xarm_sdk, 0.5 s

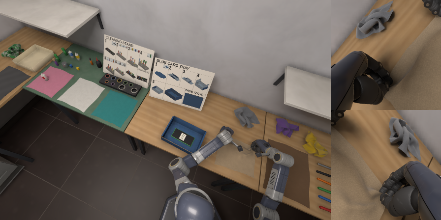R 570 -147 14, -1 0 -100, 95 32 -1, 0, tips 15 46 121, 20 57 125, 4 55 124, -12 53 121, -27 55 109. L 571 50 14, 2 -1 -100, -93 37 -2, 0, tips 15 -53 118, 21 -57 124, 4 -54 123, -13 -53 122, -28 -55 109. Base. Camera 61 334 1004, 48 15 -86, 37 -93 5
right.set_servo_cartesian([570.3, -146.7, 14.3, -179.7, -0.4, 108.6])
right.set_gripper_position(0)
right.move_thumb(14.6, 46.1, 121.1)
right.move_index(20.1, 57.3, 124.5)
right.move_middle(3.8, 55.0, 123.8)
right.move_ring(-12.1, 52.6, 121.3)
right.move_little(-27.3, 55.1, 108.9)
left.set_servo_cartesian([571.4, 49.7, 13.8, -178.9, -0.2, -111.6])
left.set_gripper_position(0)
left.move_thumb(15.3, -53.3, 118.3)
left.move_index(21.2, -57.0, 124.4)
left.move_middle(4.2, -54.0, 123.2)
left.move_ring(-12.6, -53.2, 121.7)
left.move_little(-28.1, -55.3, 109.4)
base.move(0.0, 0.0, 0.0)

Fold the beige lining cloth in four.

right.set_servo_cartesian([568.7, -147.6, 20.8, -179.1, -0.3, 108.5])
right.move_thumb(19.0, 69.4, 108.1)
right.move_index(19.8, 40.6, 117.4)
right.move_middle(4.8, 48.1, 120.8)
right.move_ring(-12.1, 52.5, 121.3)
right.move_little(-27.3, 54.1, 108.9)
left.set_servo_cartesian([568.0, 51.2, 17.6, -180.1, 0.1, -111.5])
left.move_thumb(15.0, -45.9, 124.3)
left.move_index(21.5, -59.5, 125.4)
left.move_middle(4.0, -48.1, 125.0)
left.move_ring(-12.6, -47.5, 121.8)
left.move_little(-27.1, -49.0, 109.4)
base.move(-0.1, 0.2, 0.0)
